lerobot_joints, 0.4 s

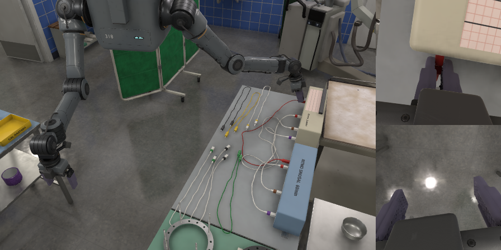R joints 29 -5 -10 67 3 -96 8, 585 -148 101, 0 0 -100, 0 -100 0, 94. L joints -16 33 134 45 -20 -64 -32, -208 836 54, 10 38 -92, 97 -24 0, 11. Torso joints 591. Base. Camera 1196 503 996, -75 -17 -65, -19 98 -3
{"right_j1.pos": 28.5, "right_j2.pos": -4.9, "right_j3.pos": -9.6, "right_j4.pos": 67.2, "right_j5.pos": 3.2, "right_j6.pos": -96.1, "right_j7.pos": 7.6, "right_grip.pos": 100, "left_j1.pos": -16.4, "left_j2.pos": 33.5, "left_j3.pos": 134.1, "left_j4.pos": 44.5, "left_j5.pos": -19.6, "left_j6.pos": -64.2, "left_j7.pos": -32.1, "left_grip.pos": 12, "t1.pos": 591.1, "forward.pos": 0.0, "left.pos": 0.0, "turn_left.pos": 0.0}

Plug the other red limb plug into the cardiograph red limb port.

{"right_j1.pos": 28.5, "right_j2.pos": -4.9, "right_j3.pos": -9.6, "right_j4.pos": 67.2, "right_j5.pos": 3.2, "right_j6.pos": -96.1, "right_j7.pos": 7.6, "right_grip.pos": 100, "left_j1.pos": -16.4, "left_j2.pos": 33.3, "left_j3.pos": 133.7, "left_j4.pos": 44.9, "left_j5.pos": -19.4, "left_j6.pos": -64.5, "left_j7.pos": -31.9, "left_grip.pos": 28, "t1.pos": 591.2, "forward.pos": -0.1, "left.pos": -0.3, "turn_left.pos": 0.0}
